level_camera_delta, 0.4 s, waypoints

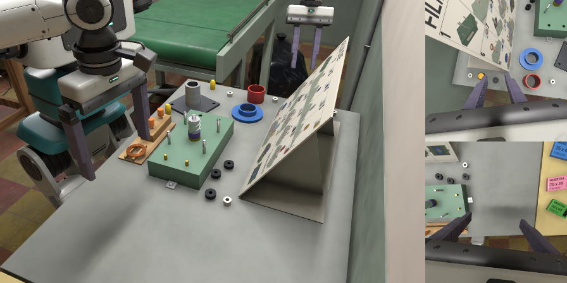R -166 390 477, 0 100 0, -54 0 -84, 128. L 283 432 953, -5 90 -42, -99 -1 12, 45. Base. Camera 577, 1 61 79, 100 -2 0

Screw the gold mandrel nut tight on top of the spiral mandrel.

R500500500 L546552502494469499500 B500500500
